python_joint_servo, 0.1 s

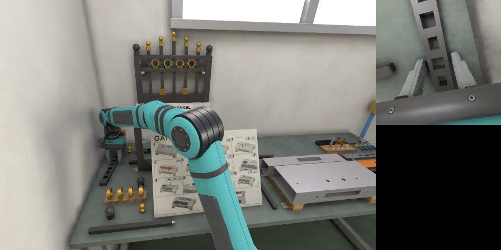R joints -17 22 86 7 78 42, 793 259 18, -15 8 -98, 45 89 0, 41. Base. Camera -70 323 615, 78 -44 -44, -47 -88 3
arm.servo_j([-0.305, 0.385, 1.508, 0.126, 1.369, 0.738])
arm.gripper.move(0.041)
base.move(0.000, 0.000, 0.000)

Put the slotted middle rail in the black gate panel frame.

arm.servo_j([-0.306, 0.386, 1.512, 0.126, 1.366, 0.739])
